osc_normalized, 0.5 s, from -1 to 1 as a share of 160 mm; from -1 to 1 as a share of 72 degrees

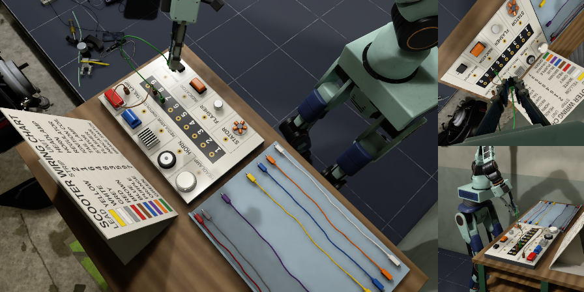R 543 -281 230, 39 23 -89, 26 90 35, 14. Base. Camera 729 269 945, -21 -35 -91, -87 50 1

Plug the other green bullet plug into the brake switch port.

[-0.026, -0.616, -0.208, -0.203, -0.177, 0.184, 1.00, 0.000, 0.000, 0.000]
